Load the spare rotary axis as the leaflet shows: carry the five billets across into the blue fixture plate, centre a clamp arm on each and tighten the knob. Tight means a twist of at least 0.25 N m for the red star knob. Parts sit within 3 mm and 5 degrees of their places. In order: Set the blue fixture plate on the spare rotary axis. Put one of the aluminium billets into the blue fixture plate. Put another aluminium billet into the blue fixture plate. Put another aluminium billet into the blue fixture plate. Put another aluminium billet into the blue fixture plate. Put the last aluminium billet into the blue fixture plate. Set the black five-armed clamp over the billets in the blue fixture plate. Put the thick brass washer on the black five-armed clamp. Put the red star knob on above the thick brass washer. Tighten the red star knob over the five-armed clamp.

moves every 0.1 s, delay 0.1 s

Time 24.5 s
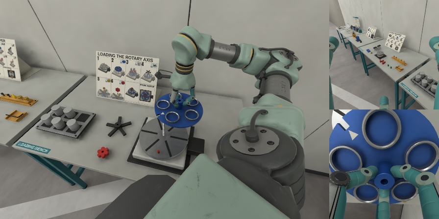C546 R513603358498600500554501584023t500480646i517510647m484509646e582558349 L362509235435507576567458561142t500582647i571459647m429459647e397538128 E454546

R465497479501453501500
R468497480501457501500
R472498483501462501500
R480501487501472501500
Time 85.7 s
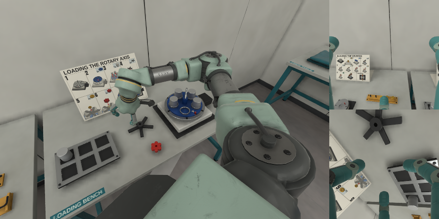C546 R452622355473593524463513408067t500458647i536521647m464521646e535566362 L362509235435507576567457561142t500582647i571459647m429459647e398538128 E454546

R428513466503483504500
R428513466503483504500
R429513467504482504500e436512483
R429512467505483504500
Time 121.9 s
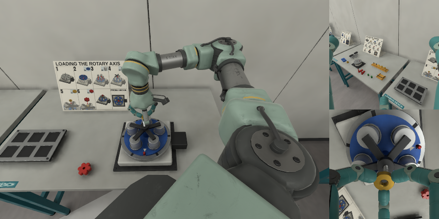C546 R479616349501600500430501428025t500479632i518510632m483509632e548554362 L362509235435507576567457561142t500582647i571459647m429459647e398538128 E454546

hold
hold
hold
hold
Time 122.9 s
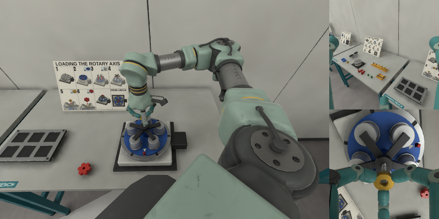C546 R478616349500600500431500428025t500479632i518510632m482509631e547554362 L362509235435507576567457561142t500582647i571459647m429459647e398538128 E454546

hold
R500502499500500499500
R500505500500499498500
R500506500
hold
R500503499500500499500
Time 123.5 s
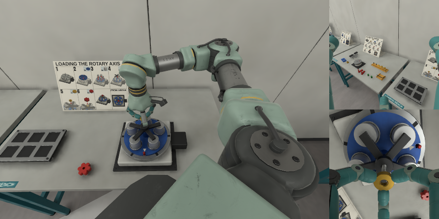C546 R478618349502600500431501427025t500479632i518510632m482509631e546554362 L362509235435507576567457561142t500582647i571459647m429459647e398538128 E454546

R501505499i494496496m506497497e495501500
R501508499e498501501
R501508500
R501506500
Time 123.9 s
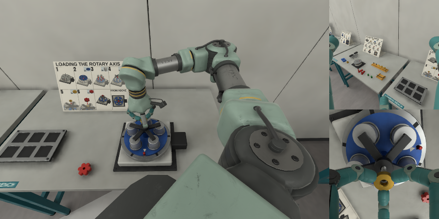C546 R478620349503600500431502427025t500479632i518509632m482509631e545555362 L362510235435507576567457561142t500582647i571459647m429459647e398538128 E454546

hold
hold
hold
R501504499
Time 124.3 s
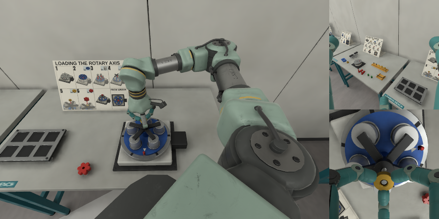C546 R478620349503600500431502427024t500479632i518509631m483509631e545554362 L362508235435507576567458561142t500582647i571459647m429459647e399536128 E454546

R501509499501500501500
R502513499
R502513500
R502512500501500501500
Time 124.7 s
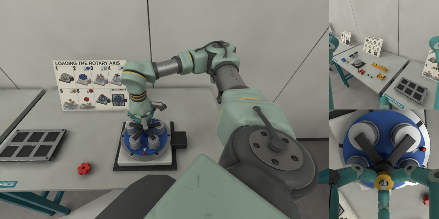C546 R478624349502600500431502427024t500479632i518509631m483509631e546557362 L362508235435507576567457561142t500582647i571459647m429459647e399536128 E454546

R501511500
R501507499
hold
hold
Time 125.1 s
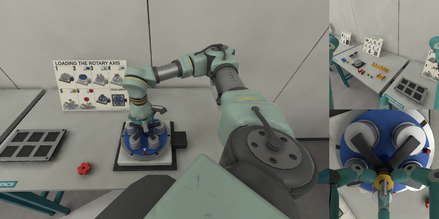C546 R478628349502600501431502428024t500479632i518509631m483509631e546558362 L362508235435507576567457561142t500582647i571459647m429459647e399536128 E454546

hold
Rt500502499i497498499m503498499
Rt500499500i499500500m501500500
R501499500t500498500i501501500m499501500
R501499500500499499500t500497500i502501500m498502500
Rt500497500i504502500m497502500
R501497500t500496500i505503500m495503500
R500488499i505504501m494504501
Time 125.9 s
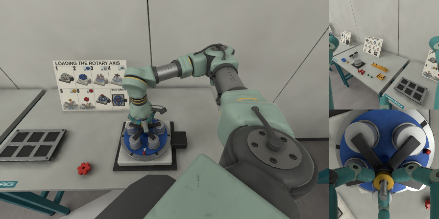C546 R478627349502600501432502427030t500476632i520510632m481511631e545558362 L362508235435507576567457561142t500582647i571459647m429459647e398536128 E454546

R498476498500501501500t500497501i503503501
R491467494m498501501
R485465491t500499500
R484480490
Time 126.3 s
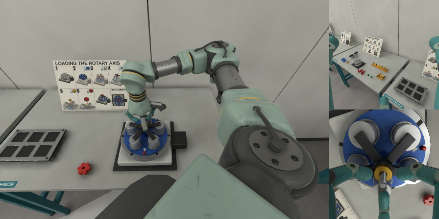C546 R476620348502600501431502428041t500472633i524514632m475514632e543554363 L362508235435507576567458561142t500582647i571459647m429459647e398536128 E454546

R488496493
R494504496
hold
hold
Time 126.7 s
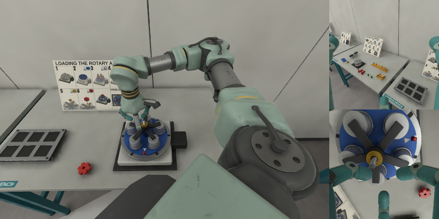C546 R472617346502600501431502428040t500472632i524514633m475514633e539554363 L362508235435507576567457561142t500582647i571459647m429459647e399536128 E454546

hold
hold
hold
Rt500494506i505503506m495503506
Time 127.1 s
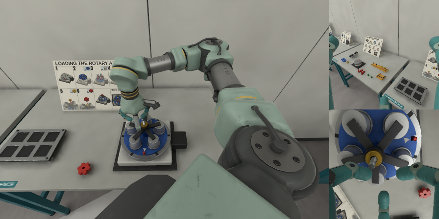C546 R472617346502600501431502428040t500472632i524514633m475514633e539554363 L362508235435507576567457561142t500582647i571459647m429459647e399536128 E454546

Rt500482512i520512514m481512514
Rt500461515i531518515m469518515
Rt500459509i536521508m464521508
Rt500467501
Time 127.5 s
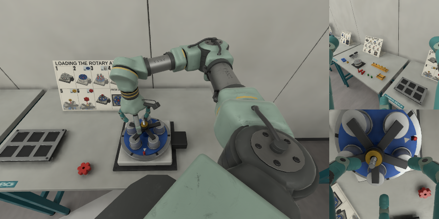C546 R472618346502600501431502428097t500443648i549528648m451528648e539554363 L362508235435507576567457561142t500582647i571459647m429459647e399536128 E454546

Rt500482498i517509498m484510498
hold
hold
R498491498501499500500t500505500i497499499m503498499
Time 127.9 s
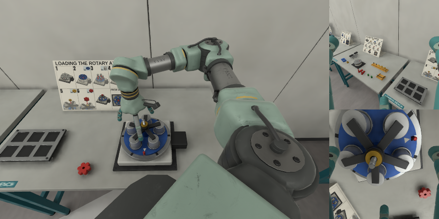C546 R472618346502600501431502428142t500418647i571540647m430541647e539554363 L362508235435507576567457561142t500582647i571459647m429459647e399536128 E454546

R495485496502498501500t500515500i489494500m510494500
R487484491504494504500t500512500
R479490487506491506500t500509499i491495499m509494499
R470499482508488508500t500505499i491495499m509495499
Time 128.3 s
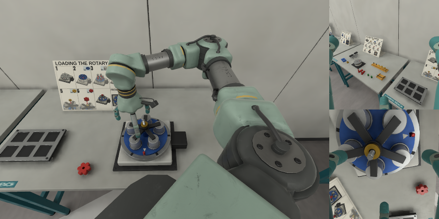C546 R469614344499600504434503425124t500431647i561535647m439535647e537552363 L362508235435507576567457561142t500582647i571459647m429459647e399536128 E454546

R465506479509486509500t500504500i490495500m509494500
R462514477508484510500t500505500i489494500m510494500
R461520477507484509500t500507500i489494500m511494500
R461523478506484507500t500508500i490494500m510494500e462513494
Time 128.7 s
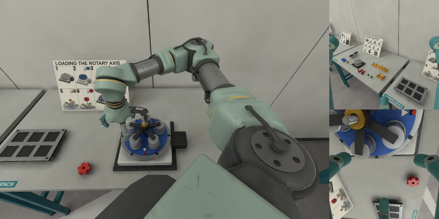C546 R456616337487598513448504415101t500437647i549528647m451528647e527554363 L362508235435507576567457561142t500582647i571459647m429459647e399536128 E454546

R461524478504484505500t500508500i490494500m510494500e461514492
R461524479502484502500t500508500i490494500m510494500
R460525479501484500500t500508500i495497500m509495500
R460524479500484498500t500509500i496497500m504498500
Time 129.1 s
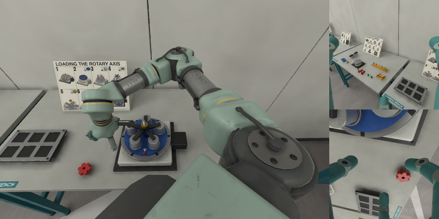C546 R442626330480597514465506407076t500448647i537521647m463521647e514560360 L362509235435507576567457561142t500582647i571459647m429459647e398538128 E454546

R460524479499484496500t500512500i497498500m503498500
R461523479497484493500t500501500i498499500
R461523479496485491500t500503500i493496499m507496499
R464521481496486490500t500504500i499499500m501500500
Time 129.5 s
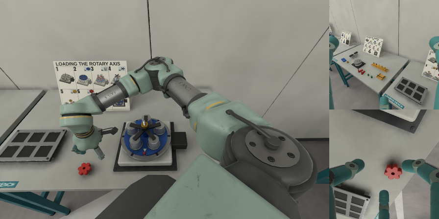C546 R427635322484598508484506401065t500456647i534520647m467519647e498565354 L362509235435507576567457561142t500582647i571459647m429459647e398538128 E454546

R467519483496487490500t500505500
R473518486496489491500t500501500i501501500m499501500
R478516488497491493500t500502500i501501500m499501500
R485515492498494495500
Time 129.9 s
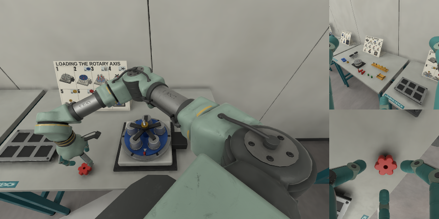C546 R415644315497600501501502400060t500460647i532519646m468519646e480569342 L363509235435507576567457561142t500582647i571459647m429459647e399538128 E454546

R491513495499496497500
R496509498
hold
R501500499
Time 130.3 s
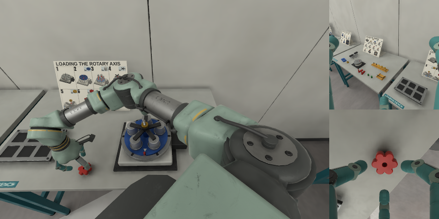C546 R413648314500600500505500400060t500462647i533519646m468519646e477571338 L363509235435507576567457561142t500582647i571459647m429459647e399537128 E454546

hold
hold
R501509499499500500500t500505500i496498500m504497500
R501518499
R501525499t500505500i496498500m504497500
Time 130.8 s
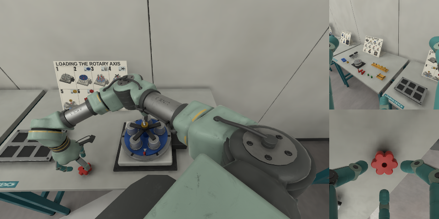C546 R412649314500600500505500400056t500464647i531518646m469518646e476571338 L363509235435507576567457561142t500582647i571459647m429459647e399538128 E454546

R501524500t500505500i496498500m504498500
R502523500t500505500i496498500m504498500
R502520500t500505500i496498500m504498500
R502513500t500505500i496498500m504498500
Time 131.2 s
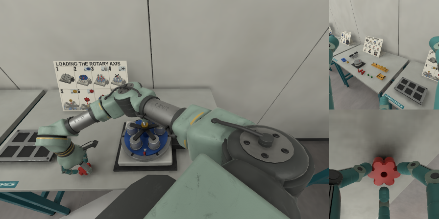C546 R412658314500600499505499400044t500470647i527516646m474515646e476577336 L363509235435507576567457561142t500582647i571459647m429459647e399537128 E454546

Rt500501500i500499500m500499500
Rt500508497i490494496m510494496
Rt500516493i480488491m520488490
Rt500522490i474484486m526484485
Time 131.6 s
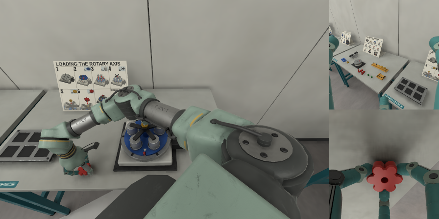C546 R412661314500600500505500400040t500473646i525515646m476514646e476579335 L363509235435507576567457561142t500582647i571459647m429459647e399537128 E454546

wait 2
Ri476486487m525485487
hold
R501498500
R501488500
R501478500
R501471500
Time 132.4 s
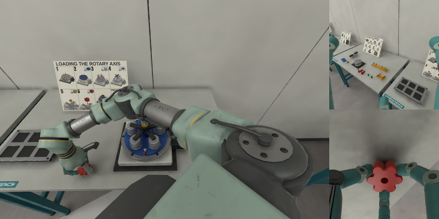C546 R412659314500600500505500400038t500474646i524514646m477514646e476579335 L363509235435507576567457561142t500582647i571459647m429459647e399537128 E454546

R502473500
R502481500
hold
hold
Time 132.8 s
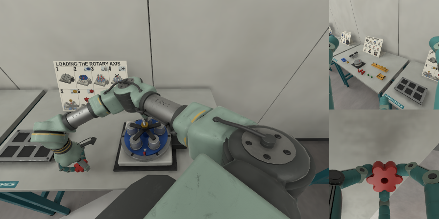C546 R412651314500600500505500400038t500474646i524514646m477514646e476573338 L363509235435507576567457561142t500582647i571459647m429459647e399537128 E454546

hold
R507494503500491500500
R513490506500480500500
R521484511500467500500
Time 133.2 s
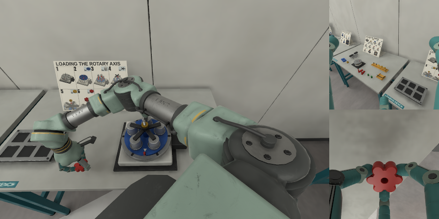C546 R413650314500600500510500401038t500474646i524514646m477514646e477573338 L363509235435507576567457561142t500582647i571459647m429459647e399537128 E454546

R527480514500458500500
R531477515500453500500
R532476516499450500500
R532477516499449500500m524484487
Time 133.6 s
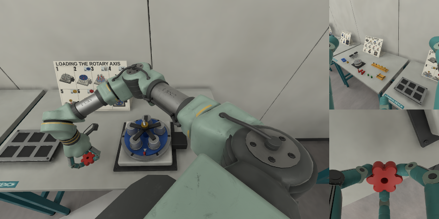C546 R423643320500600500563500423038t500474646i524514646m477514646e485563347 L363509235435507576567457561142t500582647i571459647m429459647e399538128 E454546

R531477516500449500500
R531476515500449501500
R532476515500449500500
R532476516500449500500
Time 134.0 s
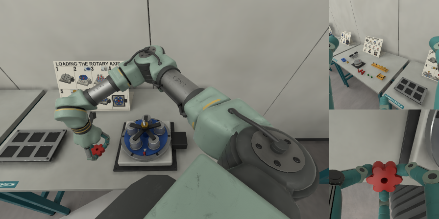C546 R432636324499600500594500467038t500474646i523514645m477514646e493556352 L363509235435507576567457561142t500582647i571459647m429459647e398538128 E454546

R532477516500449500500
R532477516500449500500
R532477516500449500500
R532477516500449500500
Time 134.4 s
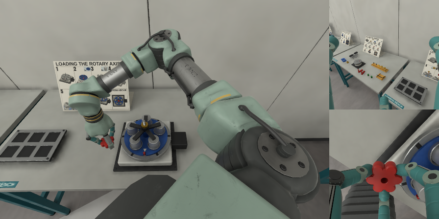C546 R443628330499600500596501528038t500474646i523514645m477514646e503546357 L362509235435507576567457561142t500582647i571459647m429459647e398538128 E454546

R532476516500448500500
R532476515500448500500
R532476515500449500500
R531477515500449500500
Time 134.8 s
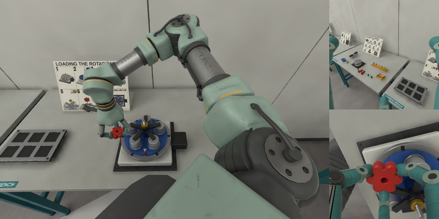C546 R454620336499600499561501579038t500474646i523514645m477514646e515537359 L362509235435507576567457561142t500582647i571459647m429459647e398538128 E454546

R532477516500449500500
R532477516500449500500
R532477516500449500500
R531477516500448500500
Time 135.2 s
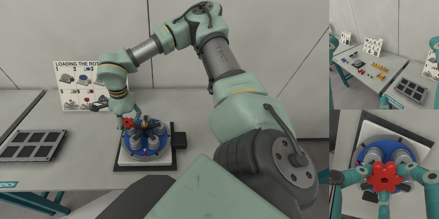C546 R465612342499600499504501600038t500474646i523514645m477514646e528530360 L362509235435507576567457561142t500582647i571459647m429459647e398538128 E454546

R530478516500449500500e532483495
R529483514500453500500e530489496
R525491512500459500500e527501499
R519503508500470500500e518511502
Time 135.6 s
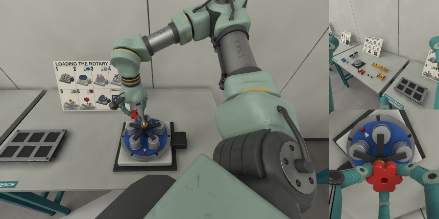C546 R475606347499600499447501585038t500474646i523514645m477514646e540525359 L362509235435507576567457561142t500582647i571459647m429459647e398538128 E454546

R512514505500481500500
R506513502
hold
hold
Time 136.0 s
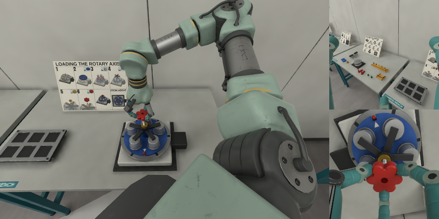C546 R478610349500600498430501571038t500474646i523514645m477514646e545529359 L362509235435507576567458561142t500582647i571459647m429459647e398538128 E454546

R501499499
hold
R501499500501500500500
R501501499
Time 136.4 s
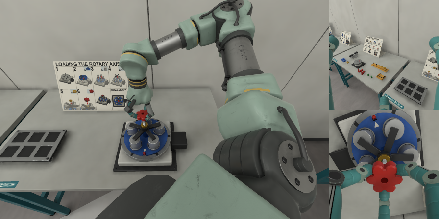C546 R478610349500600499430501571038t500474646i523514645m477514646e545529359 L362509235435507576567457561142t500582647i571459647m429459647e398538128 E454546

R501503499502500499500
hold
R501501499
R501503499
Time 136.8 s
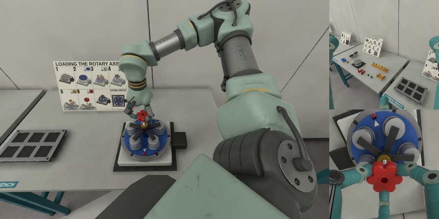C546 R478611349501600500430500571038t500474646i523514645m477514646e544529359 L362509235435507576567457561142t500582647i571459647m429459647e398538128 E454546

R501506499
R501508499
R501508500
hold
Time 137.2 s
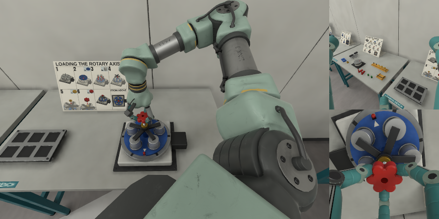C546 R478613349501600500430500571038t500474646i523514645m477514646e543530360 L362509235435507576567457561142t500582647i571459647m429459647e398538128 E454546

hold
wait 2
R502502499
R502506499499500501500
R502508499
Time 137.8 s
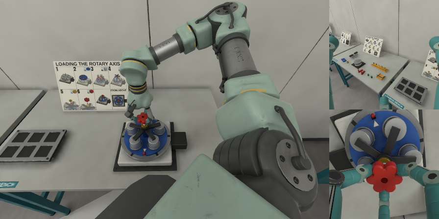C546 R478614349501600500430500571038t500474646i523514645m477514646e543531360 L362509235435507576567457561142t500582647i571459647m429459647e398538128 E454546

R501507500
R501504500
hold
hold
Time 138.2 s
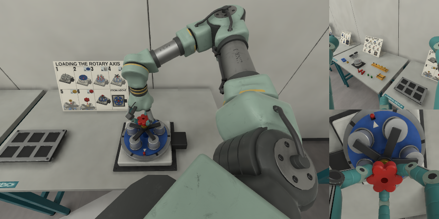C546 R478617349500600499430500571038t500474646i524514645m477514646e543533360 L362509235435507576567457561142t500582647i571459647m429459647e398538128 E454546

R502500500501523500500t500524488i472484483m528481483
R502501500501546500500t500528485i467481478m532479478
R502501500501563500500t500529485i466481478m533478477
R502500500500567500500
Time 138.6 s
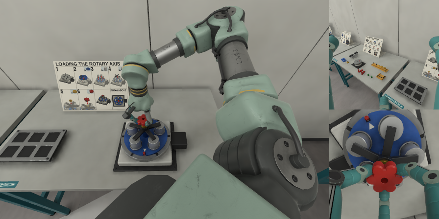C546 R478617349500600500448500585037t500474646i523514645m477514645e543534361 L362509235435507576567457561142t500582647i571459647m429459647e398538128 E454546

R502500500500568500500
R502500500500569500500e500507501
R502500500500569501500
R503500500500569501500
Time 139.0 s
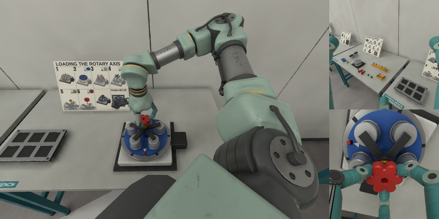C546 R478617349500600500536500593037t500474646i523513645m477514645e544537361 L362509235435507576567457561142t500582647i571459647m429459647e398538128 E454546

R503500500500569501500
R503500500500569500500
R503500500500569500500
R503500500500569500500
